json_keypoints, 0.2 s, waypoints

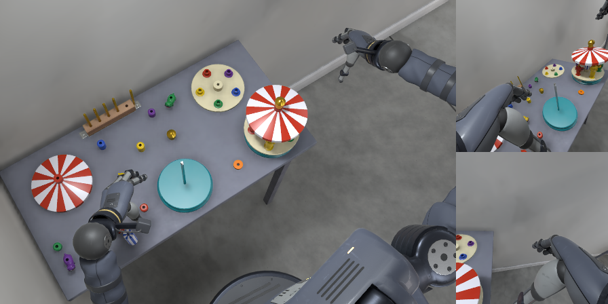R 593 -421 1077, 13 27 -96, 90 -44 0, 96, tips 15 -12 123, 21 106 124, 4 106 125, -13 107 122, -28 104 102. L 466 205 1064, -6 -36 -93, -93 35 -8, 96, tips 15 12 123, 21 -106 124, 4 -106 125, -13 -107 122, -28 -104 102. Base. Camera 124 202 2216, 30 -19 -94, -45 -89 4
{"right": {"points": [577.8, -452.7, 1191.7, 541.2, -395.6, 1077.0, 645.5, -446.3, 1077.0], "thumb": [15.0, -12.1, 123.1], "index": [21.1, 105.7, 124.2], "middle": [3.9, 106.3, 125.3], "ring": [-12.5, 106.7, 121.6], "little": [-28.2, 104.4, 102.2]}, "left": {"points": [473.3, 248.5, 1175.3, 412.4, 225.4, 1059.0, 520.6, 184.8, 1068.2], "thumb": [15.1, 12.0, 123.1], "index": [21.1, -105.7, 124.2], "middle": [4.0, -106.2, 125.3], "ring": [-12.5, -106.9, 121.5], "little": [-28.2, -104.4, 102.2]}, "base": [0.0, 0.0, 0.000]}

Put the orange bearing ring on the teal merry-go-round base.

{"right": {"points": [577.6, -452.7, 1191.4, 540.9, -395.5, 1076.8, 645.3, -446.1, 1076.8], "thumb": [14.9, -12.0, 123.1], "ring": [-12.6, 106.7, 121.6]}, "left": {"points": [507.2, 185.8, 1188.5, 443.3, 163.9, 1073.6, 544.9, 109.3, 1086.1]}}
